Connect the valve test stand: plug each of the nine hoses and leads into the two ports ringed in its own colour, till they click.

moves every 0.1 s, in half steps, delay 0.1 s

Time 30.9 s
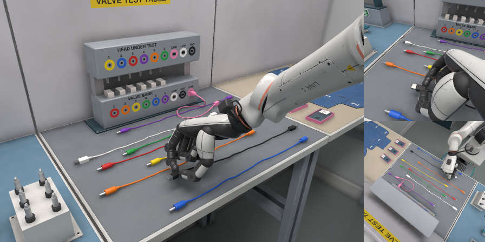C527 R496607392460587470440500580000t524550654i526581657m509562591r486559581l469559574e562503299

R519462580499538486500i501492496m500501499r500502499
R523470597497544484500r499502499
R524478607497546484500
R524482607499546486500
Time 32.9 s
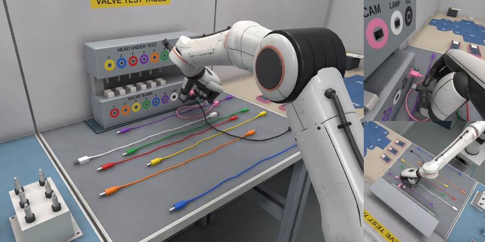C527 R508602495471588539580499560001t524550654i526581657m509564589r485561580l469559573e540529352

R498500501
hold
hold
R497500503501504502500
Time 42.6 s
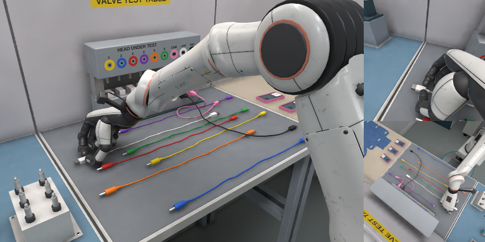C527 R433615415461587469439500579000t525550654i526581656m509561599r486557588l470557580e536518334

R502480499i501490495m500500496r500501496l500501497
R503476500i502491495m500500496r500501496l500501497
R503466500t501509496m500501496r500501496l500501497
R505458503500502500500m500501497r500501496l500501497
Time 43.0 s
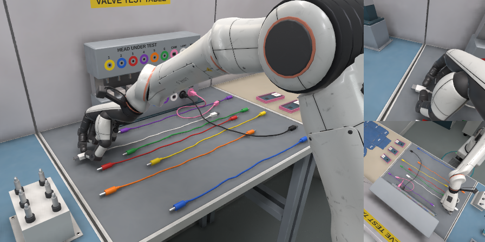C527 R433611415461587469439500579000t524550654i526580657m509561593r486558583l470558576e536517332

R525452521500516497500m500502498r500501497l500501497
R548454543498532494500
R572464562496544493500i501492496m500502498r499502499
R586478576498552491500
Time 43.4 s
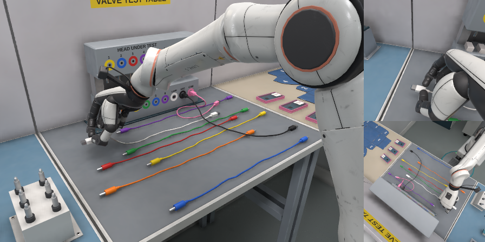C527 R440601422458587475453503588001t524550654i526580657m509563590r486559580l469560572e540514329

R593486581498554491500r499502499
R597492583496554493500
R597496583498556494500
R596498584501556494500
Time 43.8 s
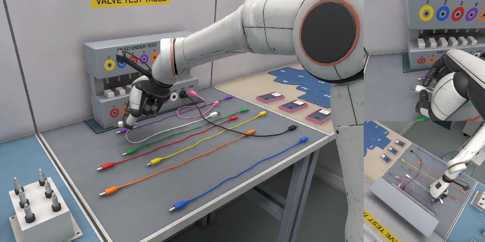C527 R460599440455589490492508599002t524550654i526580657m509564589r485561579l469560572e544512327

R596500584503556497500
R596502584504558499500
R594504583506558498500t502508497
R591506585507558496500
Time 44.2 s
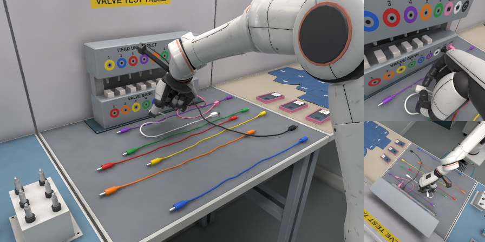C527 R480599460455589510535507594002t524550654i526580657m509564589r485561579l469560572e545513330

R587508589510560497500
R579510590510562497500
R549508579510552497500
R522508565509538495500
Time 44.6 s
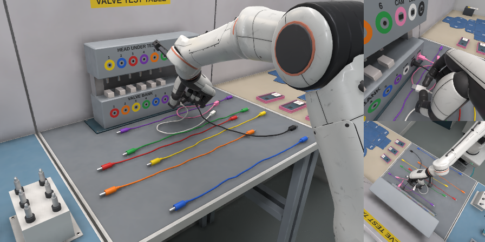C527 R499601481465588532571502570002t525550654i526580657m509564589r485561579l469560572e542519340

R502506540505522496500
R494504521
R495500509
R498500504502500499500
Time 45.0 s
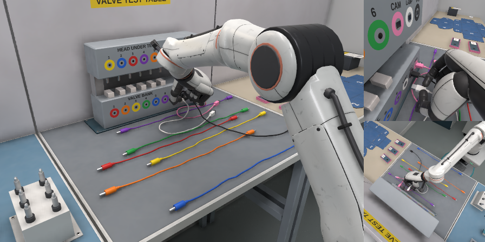C527 R499602489471588539580500560002t525550654i526580657m509564589r485561579l469560572e538527348

hold
hold
hold
R498500504500502500500
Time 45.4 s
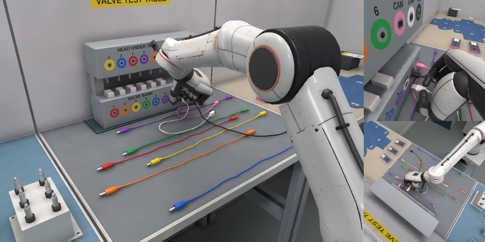C527 R499602490472588539580499560002t525550654i526580657m509564589r485561579l469560572e537528349

R496502511498504501500
R493502514
R495500509498502501500
R495498507
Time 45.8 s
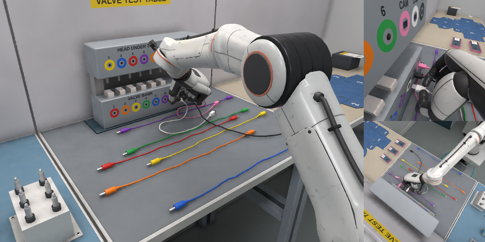C527 R498603492472588539581500559002t525550654i526580657m509564589r485561579l469560572e536530351

R497498505t501509496i502490495
R495498507
R494498505
hold
